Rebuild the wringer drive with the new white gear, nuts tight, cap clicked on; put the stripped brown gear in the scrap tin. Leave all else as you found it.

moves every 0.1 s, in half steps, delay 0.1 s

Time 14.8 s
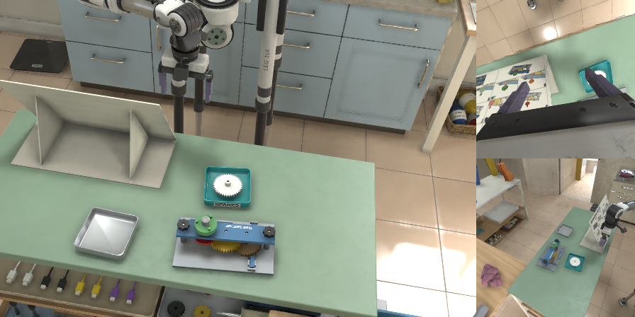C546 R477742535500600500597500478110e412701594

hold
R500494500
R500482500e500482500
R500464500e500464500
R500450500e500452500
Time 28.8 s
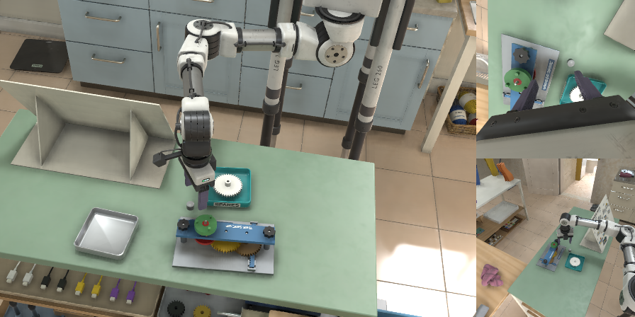C546 R489764466500600501461500592072e487712558

R533470413500566500500e523476414
R525494431499552502500e521486431
R516514456499536502500
R506520478498518499500
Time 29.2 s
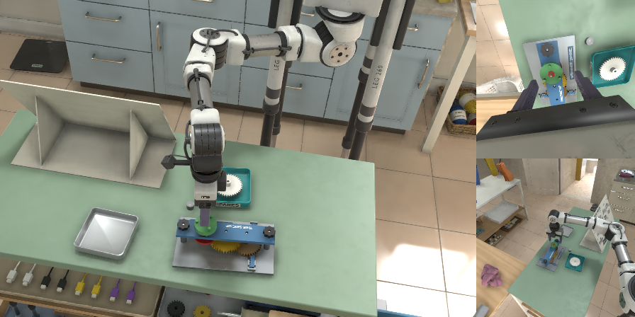C546 R495760451500600501501499600072e491708541

R502516492
hold
R499504502
hold
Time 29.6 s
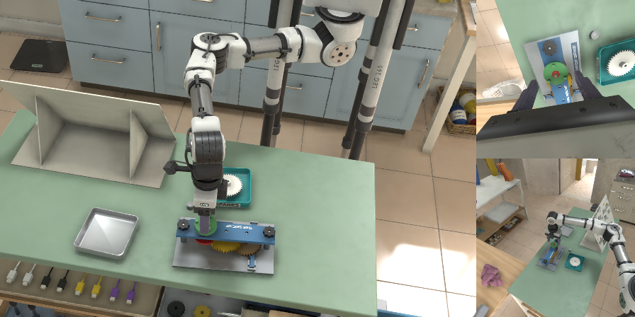C546 R495763449501600501506499600072e492710539

R500502500
hold
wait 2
R500512500
R500526500
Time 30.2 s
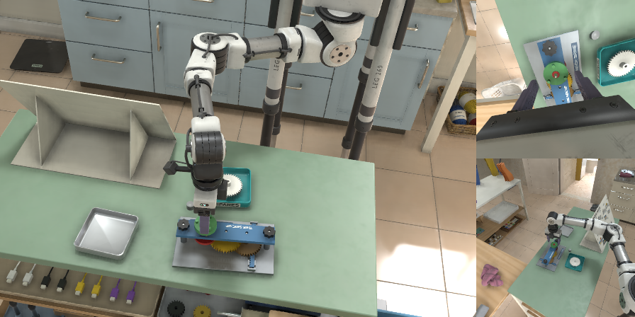C546 R495763449501600500506500600072e491710539

R500536500
R500534500
R499526502
R500514500
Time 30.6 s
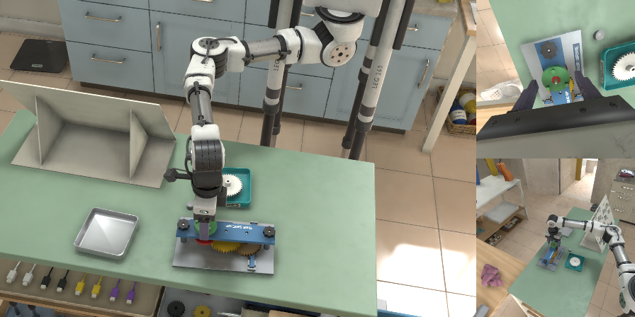C546 R495770449501600501506499600072e491713539

R500506500
hold
R500500500502500501460
R500500500502500501460
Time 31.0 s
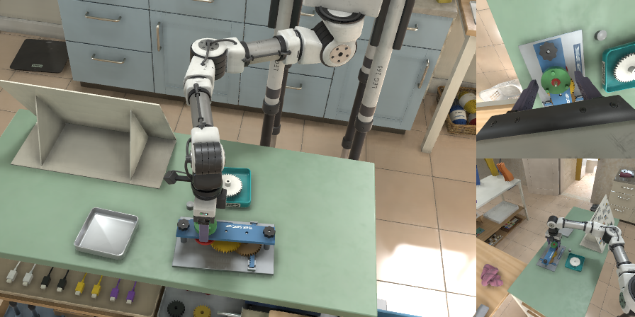C546 R495771449501600500506500600072e491714539

R500500500500500500460
hold
R500500500500500500460
R500500500500500500490
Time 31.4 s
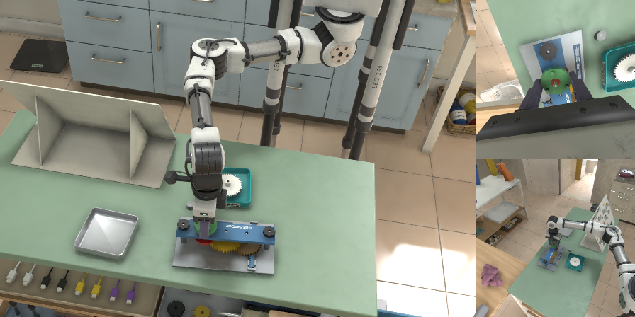C546 R495771449501600501506499600053e491714539

R500500500500500500490
R500500500500500500490
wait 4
R500470500e501480503
R504444505500498500500e501466503
R520444521500490500500e495470520
